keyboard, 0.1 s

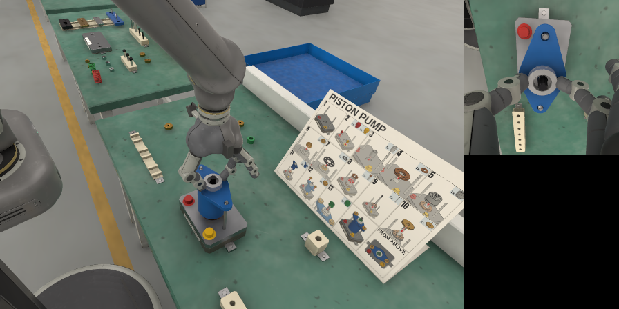R -14 499 468, 0 100 2, 85 -1 53, 37, tips 0 -30 175, 30 96 176, 0 30 177, -30 99 175. Base. Camera 665, 4 67 74, 100 -6 0

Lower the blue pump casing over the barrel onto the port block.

> f4 x15
